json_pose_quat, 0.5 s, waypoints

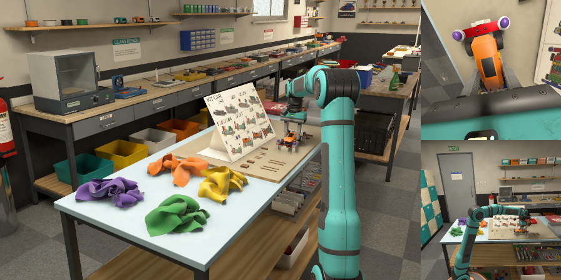R 398 -667 62, 0 0 -100, 100 -6 0, 48. Base. Camera -4 952 618, 43 -84 -33, -89 -46 0
{"arm": {"position": [0.398, -0.667, 0.062], "rotation": [0.002, -0.729, -0.685, 0.000], "gripper": 0.048}, "base": [0.000, 0.000, 0.000]}

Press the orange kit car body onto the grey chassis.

{"arm": {"position": [0.398, -0.667, 0.066], "rotation": [0.002, -0.732, -0.681, 0.002], "gripper": 0.038}}
